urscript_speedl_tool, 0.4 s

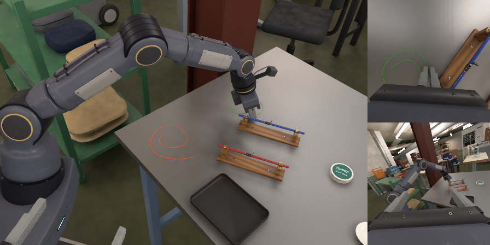R -145 437 234, 24 9 97, 95 20 -26, 110. L 226 761 793, 32 95 5, 13 1 -99, 5. Camera 1595, 0 71 70, 100 0 0

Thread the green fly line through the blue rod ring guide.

speedl(in_tool([0.000, 0.000, 0.001, 0.00, 0.00, 0.00]), a=5) # right
rq_move(0) # right
speedl(in_tool([0.002, -0.003, 0.000, 0.00, -0.04, -0.02]), a=5) # left
rq_move(220) # left
